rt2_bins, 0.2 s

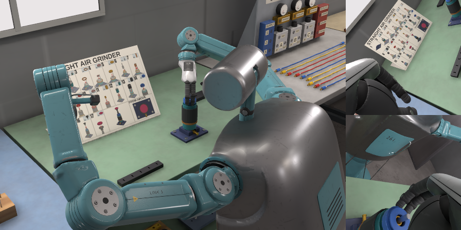R 499 -253 152, 2 1 -100, -52 86 0, 40, tips 15 18 124, 24 73 125, 6 73 125. L 490 329 292, 0 0 -100, -71 71 0, 3, tips 15 -34 124, 16 -60 126, 6 -44 74. Base. Camera -256 964 861, 50 -73 -48, -83 -56 -1

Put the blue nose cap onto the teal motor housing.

0 128 128 128 128 128 71 188 128 128 128 128 128 128 128 128 128 128 128 128 128 128 128 246 128 128 128 128 128 128 128 128 128 128 128 128
